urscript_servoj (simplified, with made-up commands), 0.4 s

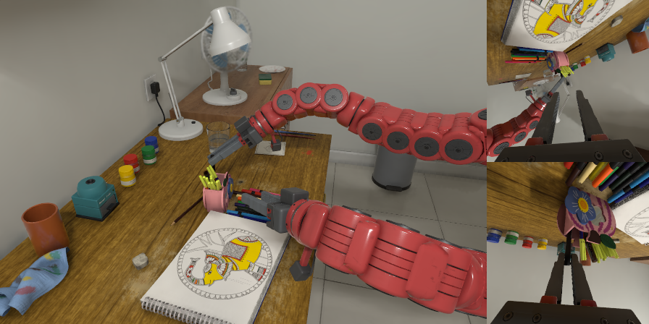R joints -2 23 10 9 44 -21 -43, 890 -181 126, 75 35 -56, -42 91 1, 12. L joints 27 9 -28 27 10 -33 -69, 720 36 184, 68 -66 -30, 73 65 21, 32. Torso joints 552. Camera 595 562 578, 24 -83 -50, -96 -27 -2
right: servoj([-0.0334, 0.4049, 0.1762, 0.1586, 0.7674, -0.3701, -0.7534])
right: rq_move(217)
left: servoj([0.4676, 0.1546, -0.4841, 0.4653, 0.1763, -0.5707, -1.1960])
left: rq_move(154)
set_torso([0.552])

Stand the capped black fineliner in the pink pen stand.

right: servoj([-0.0288, 0.4047, 0.1740, 0.1571, 0.7709, -0.3685, -0.7594])
right: rq_move(185)
